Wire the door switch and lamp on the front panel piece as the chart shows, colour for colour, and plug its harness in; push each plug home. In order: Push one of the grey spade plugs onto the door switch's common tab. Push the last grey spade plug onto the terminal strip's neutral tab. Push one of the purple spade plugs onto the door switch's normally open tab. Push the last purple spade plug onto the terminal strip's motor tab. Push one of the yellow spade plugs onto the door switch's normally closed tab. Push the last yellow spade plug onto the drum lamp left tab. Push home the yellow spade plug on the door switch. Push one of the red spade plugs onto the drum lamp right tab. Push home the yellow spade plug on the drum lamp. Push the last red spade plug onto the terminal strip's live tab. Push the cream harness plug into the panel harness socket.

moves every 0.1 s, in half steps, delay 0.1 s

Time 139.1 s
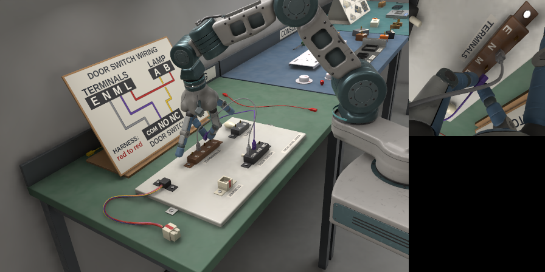C529 R489639507513598514425501566004t500490658i618500644m500513658r387500647e546548486

R501500497507486496500
hold
R499500498502498499500
hold
hold
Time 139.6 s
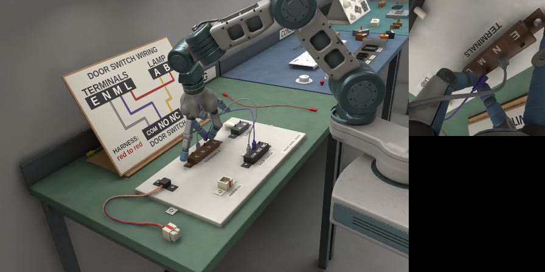C529 R489639507515597519419501559004t500490658i618500644m500513658r387500647e543548483

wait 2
R502504499
R502506499
R501506497
R497504495
R496500493498500504500
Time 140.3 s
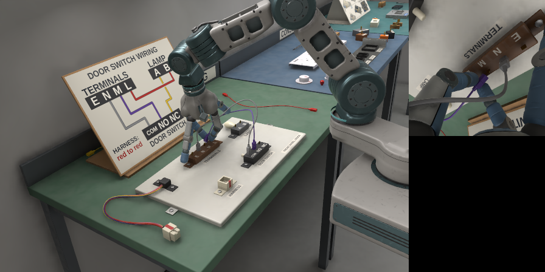C529 R489640506515597519419501559004t500490658i618500644m500513658r387500647e543549483

R493496492492500507500
R496492493489500509500
R496494493488500507500
R495496491488500507500
R493496492489500509500
